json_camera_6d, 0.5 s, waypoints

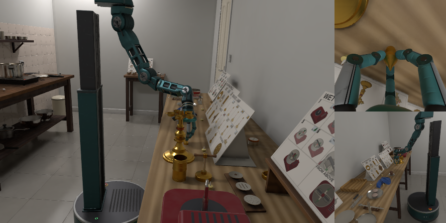R 105 138 1366, -4 96 26, -8 -27 96, 23, tips 0 -20 152, 18 10 152, -17 10 151. Base. Camera 535, 4 -96 -26
{"arm": {"position": [0.105, 0.138, 1.366], "rotation": [-0.996, -0.016, -0.085, -0.078, -0.266, 0.961], "gripper": 0.023, "thumb": [0.000, -0.020, 0.152], "index": [0.018, 0.010, 0.152], "middle": [-0.017, 0.010, 0.151]}, "base": [0.000, 0.000, 0.000]}

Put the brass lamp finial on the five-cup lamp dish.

{"arm": {"position": [0.108, 0.071, 1.348], "rotation": [-0.996, -0.019, -0.086, -0.078, -0.257, 0.963], "gripper": 0.008, "thumb": [0.000, 0.001, 0.140], "index": [-0.009, -0.005, 0.134], "middle": [0.007, -0.004, 0.136]}, "base": [0.000, 0.000, 0.000]}
